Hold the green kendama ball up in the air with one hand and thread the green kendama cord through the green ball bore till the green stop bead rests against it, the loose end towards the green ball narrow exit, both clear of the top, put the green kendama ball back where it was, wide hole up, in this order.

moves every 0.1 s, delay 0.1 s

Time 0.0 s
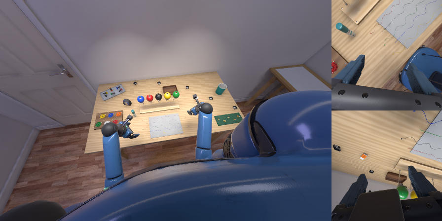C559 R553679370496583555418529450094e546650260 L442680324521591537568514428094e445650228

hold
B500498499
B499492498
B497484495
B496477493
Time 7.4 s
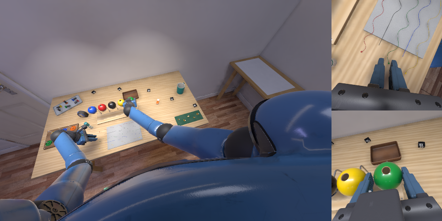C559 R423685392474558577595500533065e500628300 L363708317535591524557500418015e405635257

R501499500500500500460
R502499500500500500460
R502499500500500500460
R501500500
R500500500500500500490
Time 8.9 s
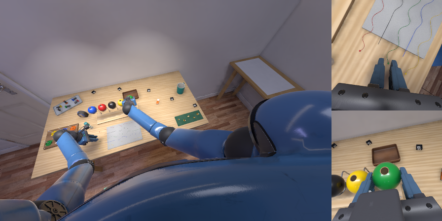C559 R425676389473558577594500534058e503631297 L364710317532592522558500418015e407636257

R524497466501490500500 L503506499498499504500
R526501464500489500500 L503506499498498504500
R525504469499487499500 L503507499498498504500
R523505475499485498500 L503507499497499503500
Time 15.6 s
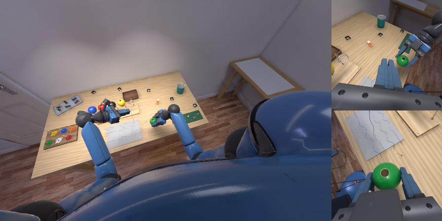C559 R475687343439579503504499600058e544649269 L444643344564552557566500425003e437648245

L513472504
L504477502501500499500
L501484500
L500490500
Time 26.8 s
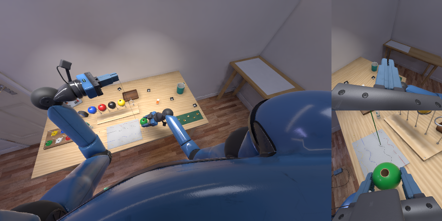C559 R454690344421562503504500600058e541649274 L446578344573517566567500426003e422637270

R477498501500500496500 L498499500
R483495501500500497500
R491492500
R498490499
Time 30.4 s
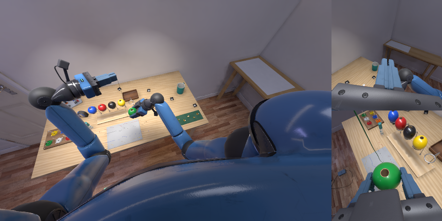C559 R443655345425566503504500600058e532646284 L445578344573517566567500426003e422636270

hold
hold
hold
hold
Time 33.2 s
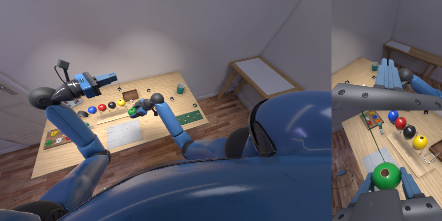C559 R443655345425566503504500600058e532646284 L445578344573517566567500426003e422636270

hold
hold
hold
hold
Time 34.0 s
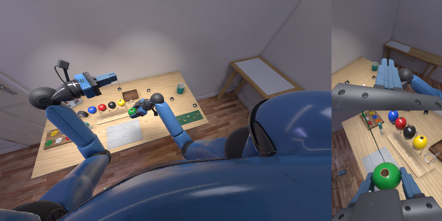C559 R443655345425566503504500600058e532646284 L445578344573517566567500426003e422636270

hold
hold
hold
R503500499
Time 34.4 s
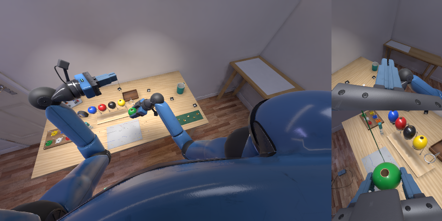C559 R443655345425566503504500600058e532646284 L445578344573517566567500426003e422636270

R505500499
R507499499
R507499499
R507500500
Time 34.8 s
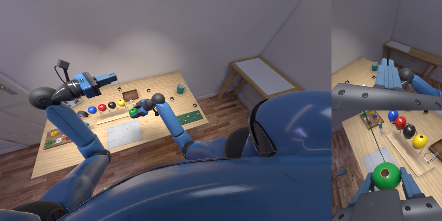C559 R445655344425566503504500600058e533647282 L445578344573517566567500426003e422636270

R506500500
R506499500
R505499499
R504500499
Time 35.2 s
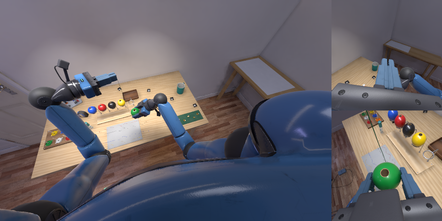C559 R448655344425566503504500600058e534647282 L445578344573517566567500426003e422636270

R504500500
R504500500
R503500500
R503501499
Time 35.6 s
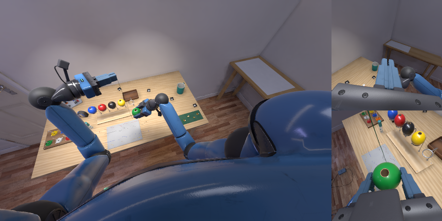C559 R449656344425566503504500600058e535647281 L445578344573517566567500426003e422636270

R504503499
R507512499
R509522499
R511531499
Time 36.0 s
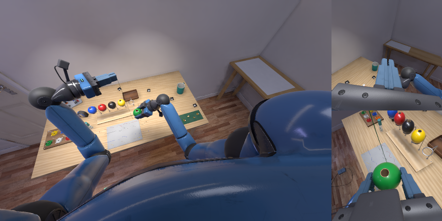C559 R451658344425566503504500600058e536648280 L445578344573517566567500426003e422636270

R512538500
R511541500
R509542499
R506538499
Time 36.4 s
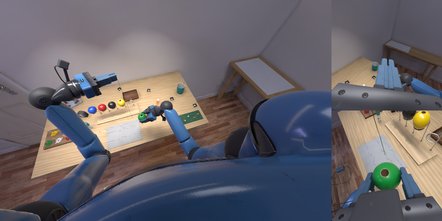C559 R456674344425566503504500600058e540649275 L445578344573517566567500426003e422636270

R504532499
R502523500
R501514500
R500506500
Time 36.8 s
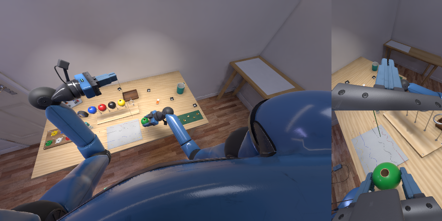C559 R458690344425566503504500600058e542649273 L445578344573517566567500426003e422636270

hold
hold
hold
hold
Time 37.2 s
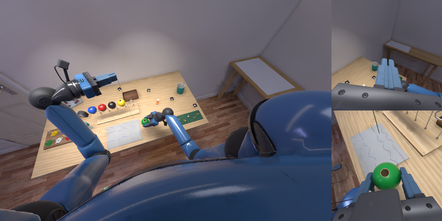C559 R458691344425566503504500600058e542649273 L445578344573517566567500426003e422636270

R497499500
R494499500
R491500500
R489500501
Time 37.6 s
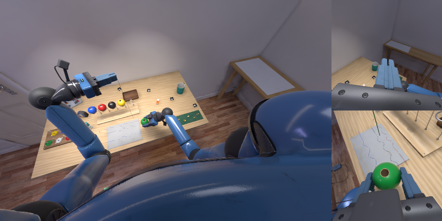C559 R456691344425566503504500600058e541649273 L445578344573517566567500426003e422636270

R487499501
R486499500
R487499501
R489499501
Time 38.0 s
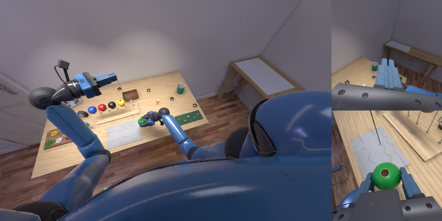C559 R450691344425566503504500600058e538648276 L445578344573517566567500426003e422636270

R492499500
R494500500
R497500500
hold
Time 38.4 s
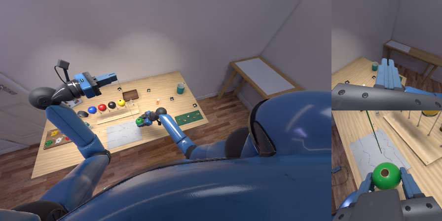C559 R447691344425566503504500600058e537648277 L445578344573517566567500426003e422636270

hold
R496499500
R491499500
R485498501
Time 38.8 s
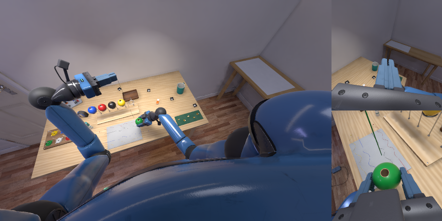C559 R446691345425566503504500600058e536648278 L445578344573517566567500426003e422636270

R483498501
R486496501
R491494500
R496492500
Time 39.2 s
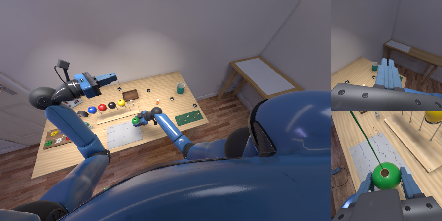C559 R439690345425566503504500600058e533647281 L445578344573517566567500426003e422636270

R499491500
R500489500
R500488500
R500487500
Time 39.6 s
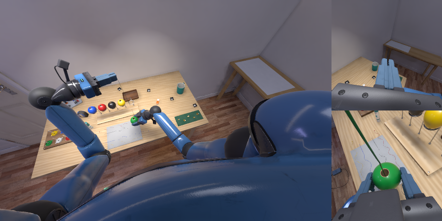C559 R438685345425566503504500600058e533647281 L445578344573517566567500426003e422636270

R501485500
R501484499
R501485499
R500485500
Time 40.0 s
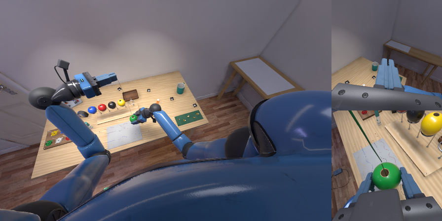C559 R438680345425566503504500600058e533647281 L445578344573517566567500426003e422636270

R500485500
R500485500
R500485500
R501484500
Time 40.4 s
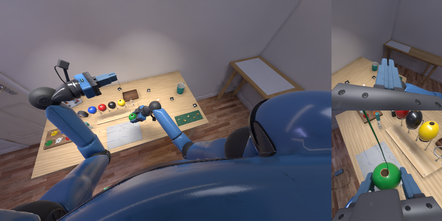C559 R438673345425566503504500600058e532647282 L445578344573517566567500426003e422636270

R501483499
R501483499
R501483500
R501483500
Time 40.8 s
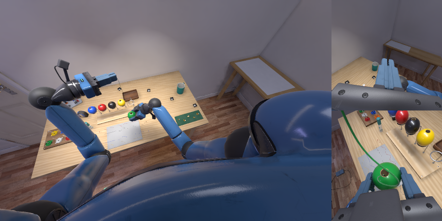C559 R439666345425566503504500600058e532646282 L445578344573517566567500426003e422636270

R500483500
R500484500
R501486500
R501489499
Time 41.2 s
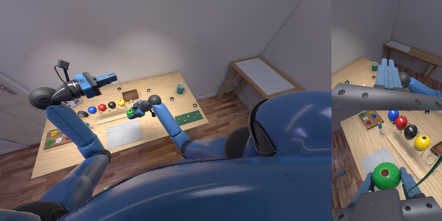C559 R439658345425566503504500600058e530646284 L445578344573517566567500426003e422636270

R500493499
R500496500
R500498500
hold
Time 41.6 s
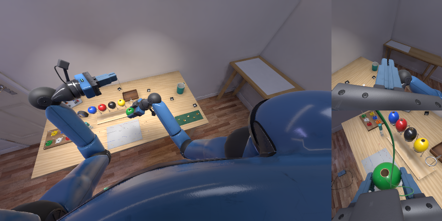C559 R439655345425566503504500600058e530646285 L445578344573517566567500426003e422636270

hold
hold
hold
hold
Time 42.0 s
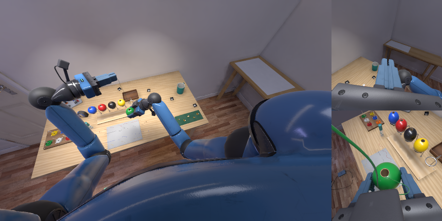C559 R439655345425566503504500600058e530645285 L445578344573517566567500426003e422636270

hold
hold
hold
hold
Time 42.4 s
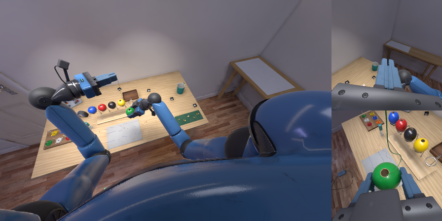C559 R439655345425566503504500600058e530646285 L445578344573517566567500426003e422636270

hold
hold
hold
hold
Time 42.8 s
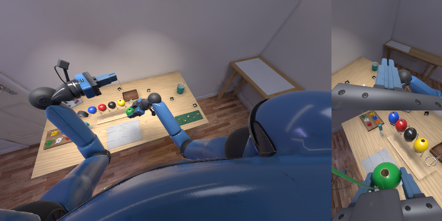C559 R439655345425566503504500600058e530646285 L445578344573517566567500426003e422636270

hold
hold
hold
hold
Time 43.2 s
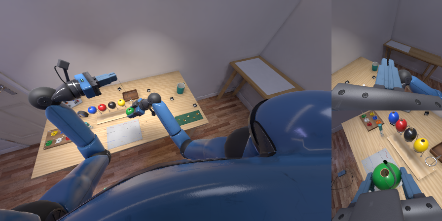C559 R439655345425566503504500600058e530646285 L445578344573517566567500426003e422636270

hold
hold
hold
hold
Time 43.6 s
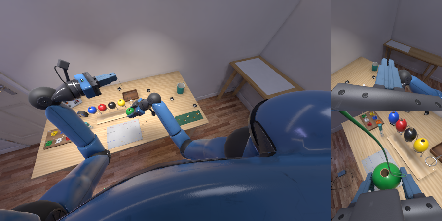C559 R439655345425566503504500600058e530646285 L445578344573517566567500426003e422636270

hold
hold
hold
hold
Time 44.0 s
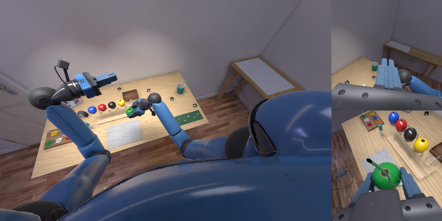C559 R439655345425566503504500600058e530646285 L445578344573517566567500426003e422636270

hold
hold
hold
hold
